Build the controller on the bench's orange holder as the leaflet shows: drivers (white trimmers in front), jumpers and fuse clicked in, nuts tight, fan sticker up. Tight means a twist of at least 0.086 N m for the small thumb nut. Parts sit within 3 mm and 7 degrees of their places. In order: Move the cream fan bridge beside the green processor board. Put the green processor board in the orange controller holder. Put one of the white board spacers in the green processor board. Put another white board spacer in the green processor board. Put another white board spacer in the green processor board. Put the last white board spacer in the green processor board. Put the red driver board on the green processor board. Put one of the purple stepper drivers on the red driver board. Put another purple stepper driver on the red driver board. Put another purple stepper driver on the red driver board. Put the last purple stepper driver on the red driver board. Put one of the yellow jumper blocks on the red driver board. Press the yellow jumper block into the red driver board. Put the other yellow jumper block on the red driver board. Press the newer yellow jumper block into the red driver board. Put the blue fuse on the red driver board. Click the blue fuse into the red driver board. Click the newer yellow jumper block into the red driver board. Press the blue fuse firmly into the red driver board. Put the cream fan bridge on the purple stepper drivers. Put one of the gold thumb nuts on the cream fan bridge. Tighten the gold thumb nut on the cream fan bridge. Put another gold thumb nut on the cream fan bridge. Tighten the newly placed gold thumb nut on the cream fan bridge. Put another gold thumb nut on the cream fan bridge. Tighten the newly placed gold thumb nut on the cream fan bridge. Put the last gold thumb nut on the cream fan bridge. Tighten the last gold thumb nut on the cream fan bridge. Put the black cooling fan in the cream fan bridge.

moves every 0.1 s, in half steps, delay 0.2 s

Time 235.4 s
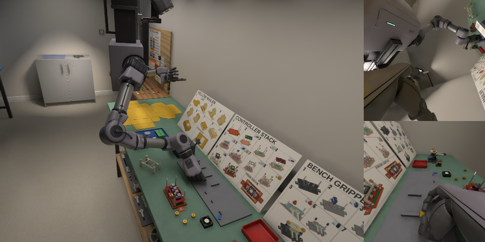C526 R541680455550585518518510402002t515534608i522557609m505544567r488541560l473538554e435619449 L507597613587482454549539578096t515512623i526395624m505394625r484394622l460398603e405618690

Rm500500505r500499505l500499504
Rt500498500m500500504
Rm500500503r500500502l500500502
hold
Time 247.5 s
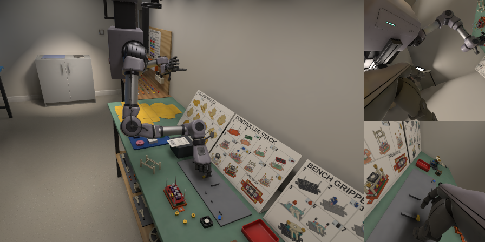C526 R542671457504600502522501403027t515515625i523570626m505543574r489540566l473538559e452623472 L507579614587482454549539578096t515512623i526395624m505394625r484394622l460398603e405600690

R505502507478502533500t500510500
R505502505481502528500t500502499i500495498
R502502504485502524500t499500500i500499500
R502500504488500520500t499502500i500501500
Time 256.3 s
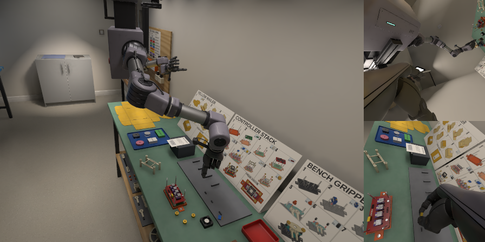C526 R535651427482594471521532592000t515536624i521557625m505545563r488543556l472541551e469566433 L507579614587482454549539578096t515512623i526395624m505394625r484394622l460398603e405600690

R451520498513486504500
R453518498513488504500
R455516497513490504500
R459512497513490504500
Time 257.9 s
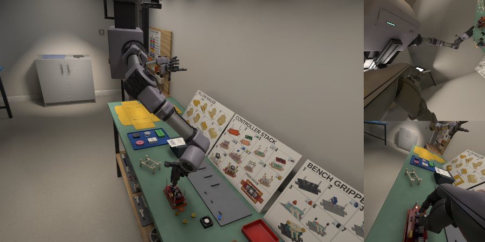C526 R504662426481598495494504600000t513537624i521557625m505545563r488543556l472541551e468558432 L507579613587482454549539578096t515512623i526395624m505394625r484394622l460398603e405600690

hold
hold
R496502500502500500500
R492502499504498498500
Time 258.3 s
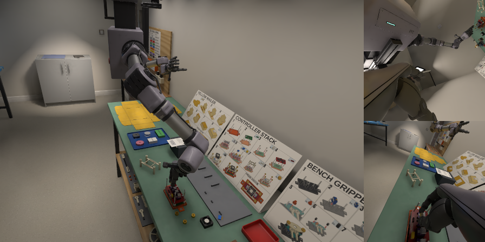C526 R503662426481598496493503600000t514537624i521557625m505545563r488543556l472541551e468558432 L507579613587482454549539578096t515512623i526395624m505394625r484394622l460398603e405600690

R492502499
R494500499
R496500500502500500500
R496502499
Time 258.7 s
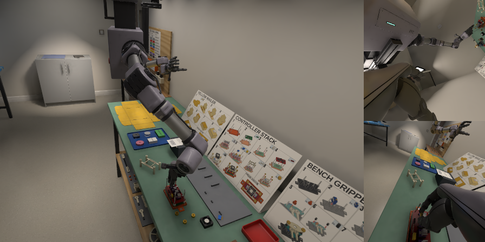C526 R501662425482598497493502600000t514536624i521557625m505545563r488543556l472541551e469557432 L507579613587482454549539578096t515512623i526395624m505394625r484394622l460398603e405600690

R498506498
R500512500
R500520500
R500528500
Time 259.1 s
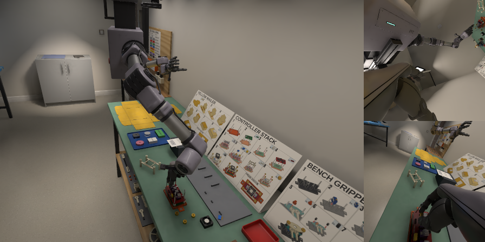C526 R500663425482598498492501600000t514536624i521557625m505545563r488543556l472541551e468558432 L507579613587482454549539578096t515512623i526395624m505394625r484394622l460398603e405600690

R500526500
R500518502
Rt506519493
R500502500
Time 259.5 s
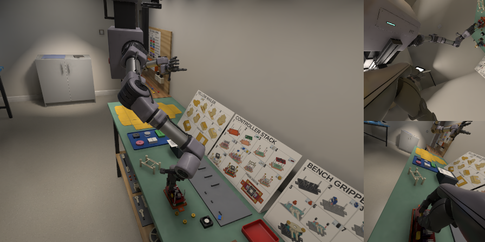C526 R500668425482598498493501600000t514536624i521557625m505545563r488543556l472541551e462569432 L507579614587482454549539578096t515512623i526395624m505394625r484394622l460398603e405600690

hold
hold
R501502496505498511500
R501504496513496523500
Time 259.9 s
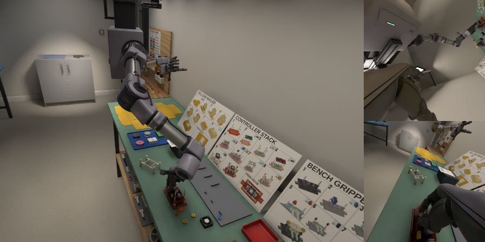C526 R501669425482598498492501600000t515536624i521557625m505545563r488543556l472541551e462570433 L507579613587482454549539578096t515512623i526395624m505394625r484394622l460398603e405600690

R503508506510496517500
R503508506503498508500
R500504496
R497502494
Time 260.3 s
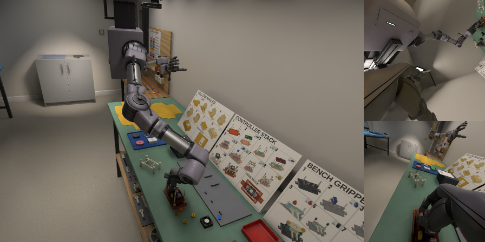C526 R501669426473596504491494599000t515536624i521557625m505545563r488543556l472541551e464583438 L507579614587482454549539578096t515512623i526395624m505394625r484394622l460398603e405600690

R500502496
R504502498
R504502498494500497500
R500502502489500495500
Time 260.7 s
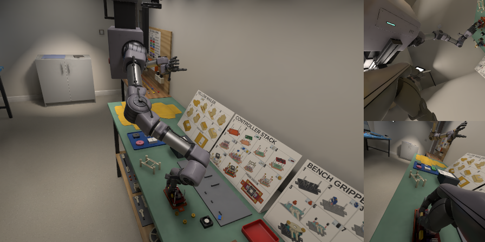C526 R500670425471596503491494599000t515536624i521557625m505545563r488543556l472541551e464585439 L507579614587482454549539578096t515512623i526395624m505394625r484394622l460398603e405600690

R497500504485500494500
R497502506485500492500
R497502506
R498502502498500498500
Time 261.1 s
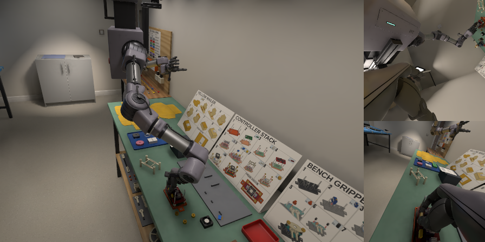C526 R501670425474597496491501600000t515536624i521557625m505545563r488543556l472541551e462580436 L507579613587482454549539578096t515512623i526395624m505394625r484394622l460398603e405600690

hold
hold
hold
hold
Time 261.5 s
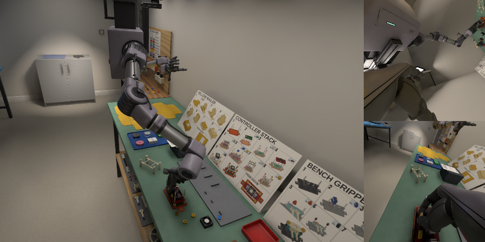C526 R500671425476597492490506599000t515536624i521557625m505545563r488543556l472541551e461575434 L507579613587482454549539578096t515512623i526395624m505394625r484394622l460398603e405600690

R500502500
Rt503514495i499486494
R498502502t501505498i499495498
Rt500499500i500501500
hold
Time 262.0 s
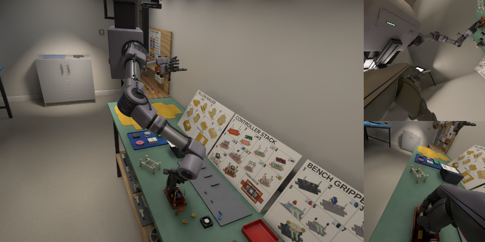C526 R500671425476597492491506599000t515536624i521557625m505545563r488543556l472541551e461576434 L507579613587482454549539578096t515512623i526395624m505394625r484394622l460398603e405600690

Rt501500500i500501500
Rt501500500i500502500
R498502500t501498500i501504500
Ri501505500
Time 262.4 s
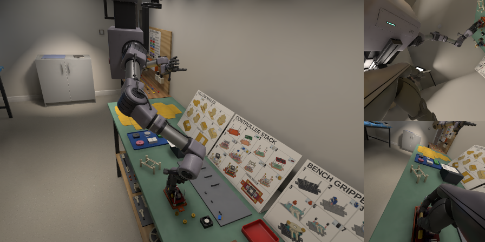C526 R500671425476597492491506599003t515533624i521557625m505545563r488543556l472541551e461576434 L507579613587482454549539578096t515512623i526395624m505394625r484394622l460398603e405600690

Rt500498499i500506500
Rt500499500
Ri501506502
Ri501506502
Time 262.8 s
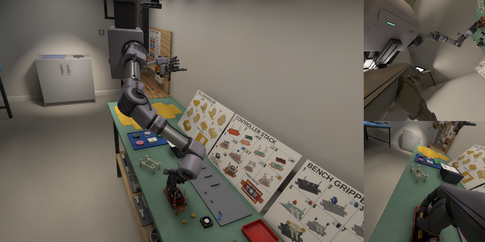C526 R501671425477597492491506599005t515531624i522559624m505545563r488543556l472541551e461576434 L507579613587482454549539578096t515512623i526395624m505394625r484394622l460398603e405600690

Rt500501500i501506502
Ri501506501
hold
hold
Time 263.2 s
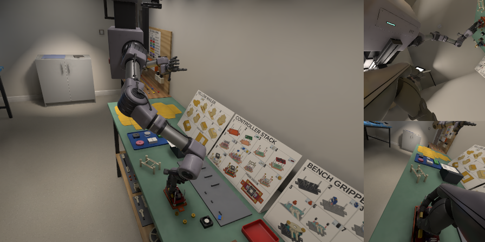C526 R501671425476597492491506599006t515531624i522560625m505545563r488543556l472541551e461576434 L507579613587482454549539578096t515512623i526395624m505394625r484394622l460398603e405600690

Ri501507502
R497498504
R497492504
R496486502504496498500t500502500i500501501m500499511r501497510l501497508
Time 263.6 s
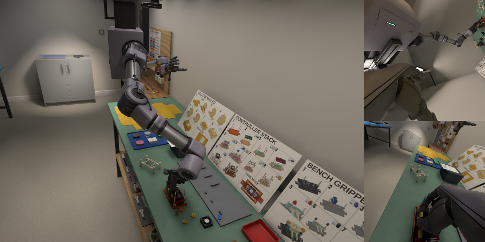C526 R501671425477597492491506599006t515532624i522561625m505545563r488543556l472541551e461576434 L507579613587482454549539578096t515512623i526395624m505394625r484394622l460398603e405600690

R498484498511482491500i500495500
R498486496514470486500t501511497i499488496m500500508r500498507l501498506
R497492494514468486500t502522492i498476490m500501499r500500499l500500499
R499496494512468486500t503527488i498475487m500500497
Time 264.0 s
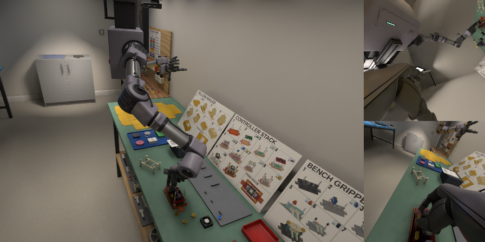C526 R501668425481598495483501598004t515533624i522561626m505543573r489540565l473537558e462572433 L507579614587482454549539578096t515512623i526395624m505394625r484394622l460398603e405600690

R503500494512468486500t502518492i499484492m500500497r500500497
R505500493511472489500t502508497i500494497m500500497r500500497l500500498
R503500496507480491500t501491503i501508504m500500504r500500504l500500503
R501500496503488496500t501490503i501509504
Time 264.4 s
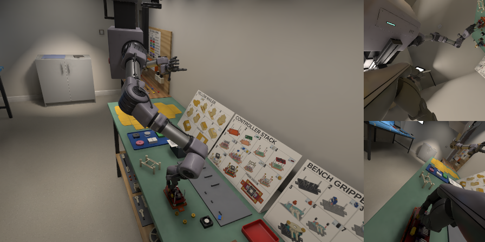C526 R502667424492600502460495591000t514544621i521550622m505544570r489540562l473538556e462574434 L507579613587482454549539578096t515512623i526395624m505394625r484394622l460398603e405600690

R500504498
R500508500502498500500t500496501i500503501r500500501
R498508500
R500510502i500499500
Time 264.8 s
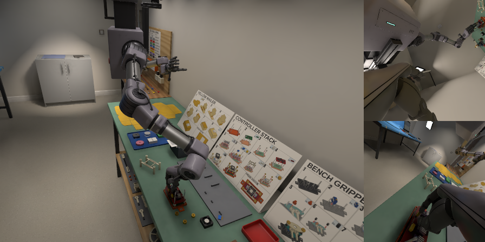C526 R502668424495600504453494588002t515534624i521559626m505544574r489540566l473538559e462577435 L507579613587482454549539578096t515512623i526395624m505394625r484394622l460398603e405600690

R498514502t500501500
R496516502i500496499
R494518503
hold
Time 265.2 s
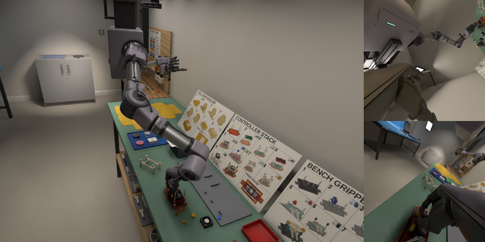C526 R502668424494600505452493587003t515534624i522560626m505544574r489540566l473538559e462579436 L507579613587482454549539578096t515512623i526395624m505394625r484394622l460398603e405600690

R500518502i499496499
R504516503
R502510502
R500504498i499495498
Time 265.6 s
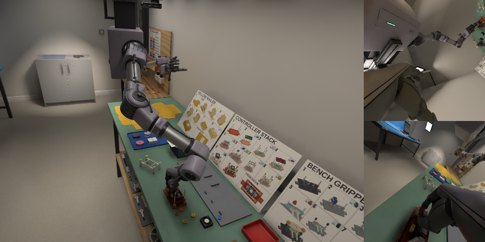C526 R502668424494600506452492587002t515535624i522559626m505544574r489540566l473538559e462579436 L507579613587482454549539578096t515512623i526395624m505394625r484394622l460398603e405600690

R500494496
R502486500
R505480509i500500501
R506480515i500502501
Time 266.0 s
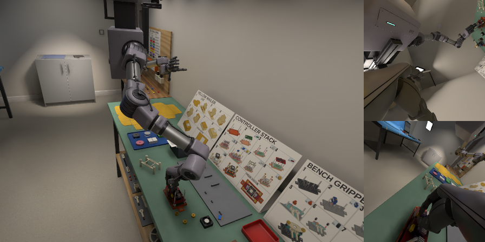C526 R502667424494600505452493588000t515535624i521555624m505544574r489540566l473538559e462577435 L507579614587482454549539578096t515512623i526395624m505394625r484394622l460398603e405601690

R503488510i500503501
hold
hold
R500494500
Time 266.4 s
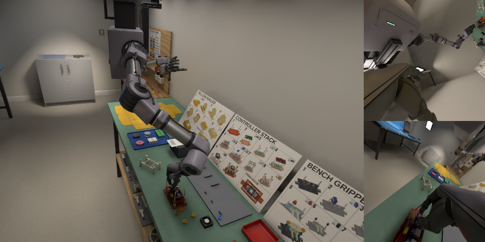C526 R503664426495600504452494588000t515535624i521557625m505544574r489540566l473538559e463571433 L507579613587482454549539578096t515512623i526395624m505394625r484394622l460398603e405600690

R500486500
R500474500
R500466500
R500470500
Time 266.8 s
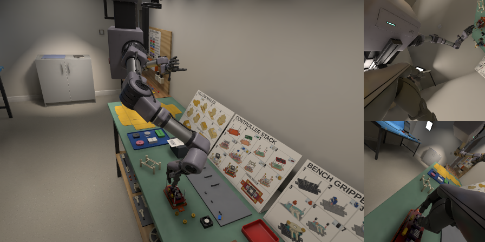C526 R503662426495600505452494588001t515535624i521558625m505544574r489540566l473538559e464568433 L507579613587482454549539578096t515512623i526395624m505394625r484394622l460398603e405600690

R500480500
hold
hold
hold
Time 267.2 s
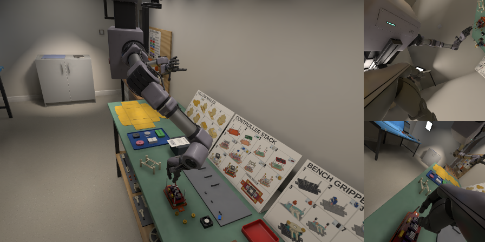C526 R503657426495600504452494588001t515535624i521558625m505544574r489540566l473538559e471555432 L507579613587482454549539578096t515512623i526395624m505394625r484394622l460398603e405600690

Rt500499501i500502501
Rt500489502i501514503
Rt500473503i503530503
Rt501461500i504540499
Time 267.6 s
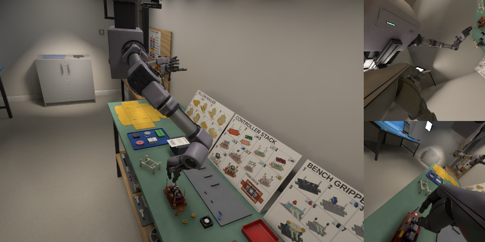C526 R503657426495600505452493588002t515534625i522559626m505544574r489540566l473538559e472554432 L507579613587482454549539578096t515512623i526395624m505394625r484394622l460398603e405600690

Rt500464496i503533496
Ri502518496
Rt500490497
hold
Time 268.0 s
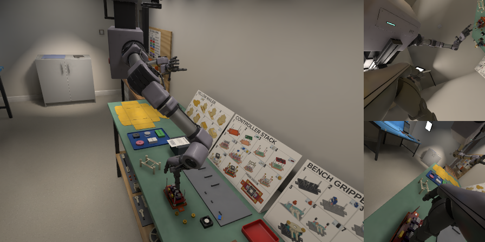C526 R503657426495600505452493588064t515494625i526601626m505544574r489540566l473538559e472554432 L507579613587482454549539578096t515512623i526395624m505394625r484394622l460398603e405600690

hold
R502490500497494504500t500507501i500497501
R504482501493488507500t500511501i499493501
R510486499487492508500t500513501i499490501e523476505
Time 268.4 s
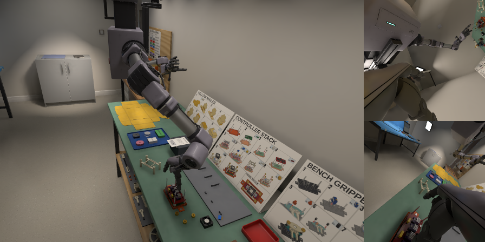C526 R503657426494600504452494587071t515488623i526605625m505544574r489540566l473538559e472554432 L507579613587482454549539578096t515512623i526395624m505394625r484394622l460398603e405600690

R514492496481498508500t500512496i499490500e510488503
R519496492473508507500t500511491i499490497e506492501
R529500486466518506500t500511487i499490492e498496500
R536502483462524503500t500510488i499490488e500496500
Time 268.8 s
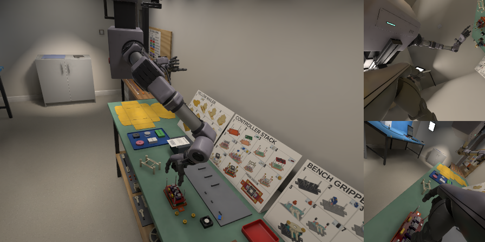C526 R505654425488599492449501586048t515505623i525592626m505544574r489540566l473538559e476550433 L507579613587482454549539578096t515512623i526395624m505394625r484394622l460398603e405600690

R538502483458528499500t500510493i499491487e496502499
R540502481457532495500t500511496i499491491e496502499
R540504481461536491500t500509499i499490496e487512496
R540504481462536489500i499490499e488512497
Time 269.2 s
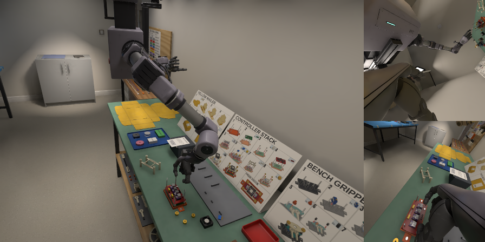C526 R512654420483593466465526590028t515518609i524578612m505544574r489540566l473538559e476550433 L507579613587482454549539578096t515512623i526395624m505394625r484394622l460398603e405600690

R542504481464540484500i499495500e483520496
R542504479468542482500t500500499i500497500e488516497
R541504477469542480500t500499500e486518498
R541504477473544475500t500499500e490514497
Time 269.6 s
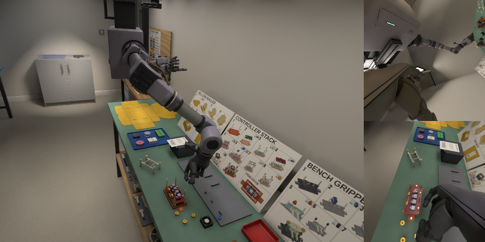C526 R520654415478582448495552585016t515525609i523568610m505544574r489540566l473538559e473552433 L507579614587482454549539578096t515512623i526395624m505394625r484394622l460398603e405600690

R539502477475544473500t501501499i500496498m500500499r500500499e490514497
R537502475478544472500t500501500i500499500m500499500r500500501e490516499
R539504475482546470500m500499500r500500501e488520499
R541502475486546467500i500502501m500500501r500500501e492516499
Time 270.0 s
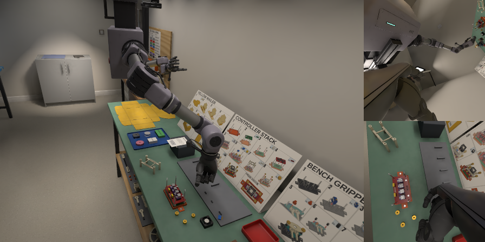C526 R528654410473575440531566569014t516525608i523566609m505544574r489540566l473538559e471555432 L507579613587482454549539578096t515512623i526395624m505394625r484394622l460398603e405600690

R539502475490546467500e492512499
R539502473493548463500m500501500r500500499e494504499
R539502471497548462500e492504499
R537500471501546462500e494506499
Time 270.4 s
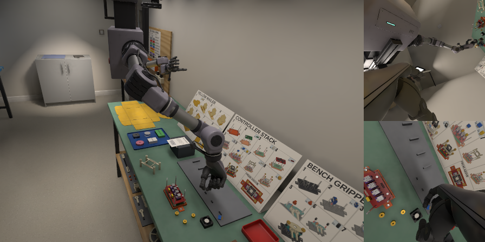C526 R537654405470577444567559545015t515526609i523567610m505543575r489540567l473538559e469559432 L507579613587482454549539578096t515512623i526395624m505394625r484394622l460398603e405600690

R537502471505548457500e486518500
R533504472511552454500e476536501
R531512472518554453500e466558504
R523526475525554455500
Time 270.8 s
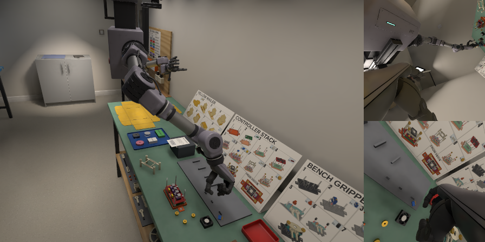C526 R545654400476586456593534516015t515525609i523567610m505544574r489540566l473538559e467561432 L507579613587482454549539578096t515512623i526395624m505394625r484394622l460398603e405600690

R517542478529554456500
R508560483530552464500
R501570490527544475500
R499568494522536483500
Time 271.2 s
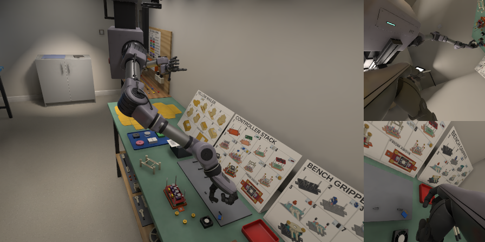C526 R551661396493598481598503480015t515525609i523567610m505544574r489540566l473538559e461576434 L507579613587482454549539578096t515512623i526395624m505394625r484394622l460398603e405600690

R498560496517530488500
R498544498511520493500
R498528498508512497500
R500512498
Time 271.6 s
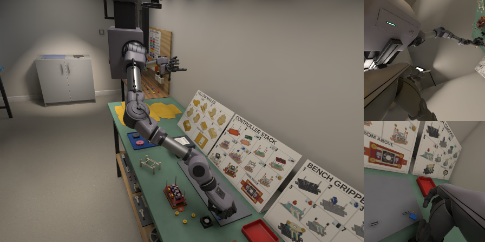C526 R551674395502600497590497456015t515525609i523567610m505544574r489540566l473538559e462593443 L507579613587482454549539578096t515512623i526395624m505394625r484394622l460398603e405600690

hold
hold
R505512505
R511522509
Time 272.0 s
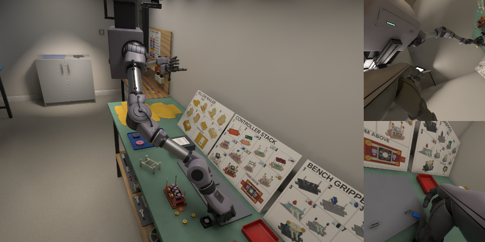C526 R551676395502600499588498453015t515525609i523567610m505544574r489540566l473538559e464596445 L507579613587482454549539578096t515512623i526395624m505394625r484394622l460398603e405600690

R511524511
R507518507t500502500i500498500
R500512502t500505500i499495500
R500508500
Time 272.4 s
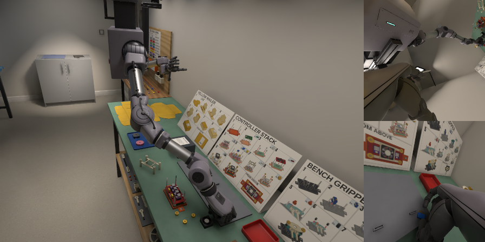C526 R553680397502600499588498453015t515526609i523567610m505544574r489540566l473538559e467600449 L507579614587482454549539578096t515512623i526395624m505394625r484394622l460398603e405600690

Ri500495500
Rt500502500
hold
Rt500502500
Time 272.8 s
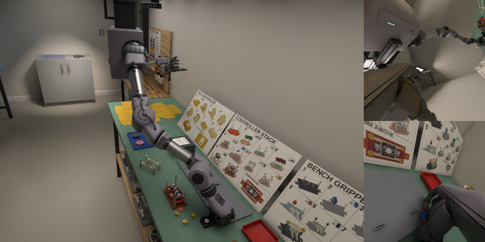C526 R553682397502600499588498453008t515530608i522561610m505544574r489540566l473538559e468601450 L507579613587482454549539578096t515512623i526395624m505394625r484394622l460398603e405600690

Rt501500499i500497499m500500499
R500498500t501501499i500496498m500500497r500500497l500500498
R500496500t501502499i500495498
R500490500t500503499m500500497r500500497l500500497
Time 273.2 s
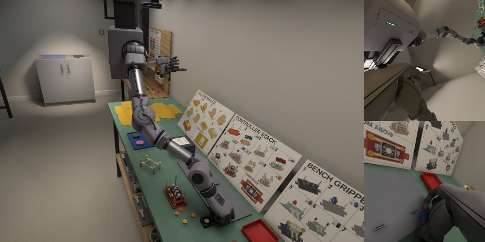C526 R553682397502600499588498453006t516531608i522560610m505544574r489540566l473538559e468601450 L507579613587482454549539578096t515512623i526395624m505394625r484394622l460398603e405600690

R500484502500498500500i500497499m500500497r500500497
R502474504498492500500t500502500i500498500m500500497r500501498l500500498
R505468511500486500500t500501500l500501499
R509476525500474500500t500500501i501504501m500500505r500500505l500500504
